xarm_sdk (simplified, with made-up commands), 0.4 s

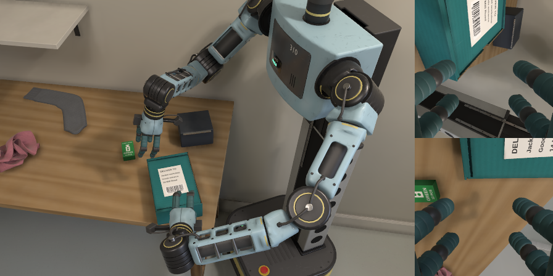R 524 -86 158, 28 -4 -96, 12 99 -1, 51, tips 19 -34 131, 19 33 131, -19 33 131, -19 -33 131. L 467 154 136, -34 -84 -43, -9 -43 90, 50, tips 19 33 131, 19 -33 131, -19 -33 131, -19 33 131. Base. Camera 619 764 1031, -23 -66 -71, -94 34 0
right.set_servo_cartesian([524.3, -86.3, 158.2, -179.5, 16.6, 173.5])
right.set_gripper_position(387)
right.move_thumb(18.9, -33.7, 130.9)
right.move_index(18.6, 33.3, 131.4)
right.move_middle(-18.6, 32.6, 131.1)
right.move_ring(-18.6, -32.9, 131.2)
left.set_servo_cartesian([467.4, 153.6, 136.1, 115.8, 3.9, -20.0])
left.set_gripper_position(380)
left.move_thumb(18.6, 33.3, 130.8)
left.move_index(18.6, -32.7, 131.3)
left.move_middle(-18.6, -32.8, 131.2)
left.move_ring(-18.6, 32.7, 131.2)
base.move(0.0, 0.0, 0.0)

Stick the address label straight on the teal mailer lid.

finish()
